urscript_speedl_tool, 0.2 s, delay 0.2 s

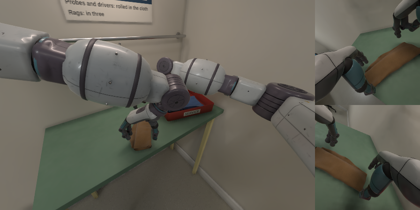R -69 376 555, 0 100 0, -100 0 -2, 60, tips 21 3 153, 22 113 155, 9 54 93. L -66 376 347, 0 100 1, 99 0 -14, 89, tips 21 -3 153, 30 -113 155, 6 -113 155. Base. Head -17 33. Camera 438, 0 54 84, 100 0 0

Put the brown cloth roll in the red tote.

speedl(in_tool([0.000, 0.000, 0.003, 0.00, 0.00, 0.00]), a=5) # right
rq_move(128) # right
set_thumb([0.000, 0.000, 0.000]) # right
set_index([0.000, 0.000, 0.000]) # right
set_middle([0.000, 0.000, 0.000]) # right
speedl(in_tool([0.000, 0.000, 0.003, 0.00, 0.00, 0.00]), a=5) # left
rq_move(63) # left
set_thumb([0.000, 0.000, 0.000]) # left
set_index([0.000, 0.000, 0.000]) # left
set_middle([0.000, 0.000, 0.000]) # left
set_base([0.000, 0.000, 0.00])
set_head([0.00, 0.00])
